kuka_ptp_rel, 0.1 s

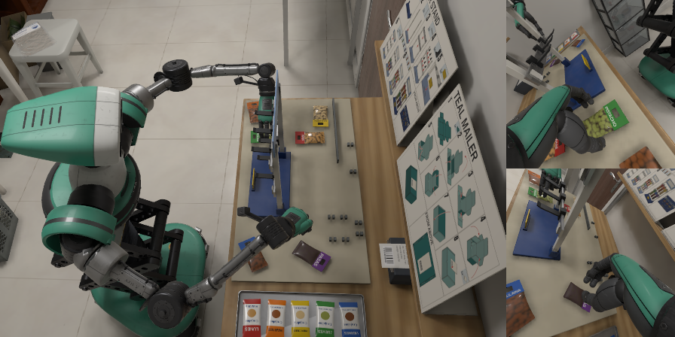R joints 82 32 -40 79 77 -87 -23, 626 -136 971, 0 1 -100, 53 85 1, 13, tips 15 33 124, 23 61 125, 6 61 125, -10 41 66, -21 39 59. L joints 72 62 -51 77 112 -90 -77, 530 339 854, -1 -4 -100, -3 100 -3, 67, tips 15 -6 124, 24 -87 126, 7 -88 126, -10 -40 66, -21 -39 59. Torso joints 168. Base. Camera 627 -689 2079, -9 57 -82, 100 5 -7

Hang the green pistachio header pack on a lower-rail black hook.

R: PTP_REL {A1 -0.04, A2 0.08, A3 0.04, A4 0.18, A5 0.02, A6 -0.02, A7 0.08}
R: GRIP(13.0)
L: PTP_REL {A1 -1.01, A2 -0.14, A3 -0.06, A4 -0.14, A5 -0.19, A6 0.86, A7 -0.72}
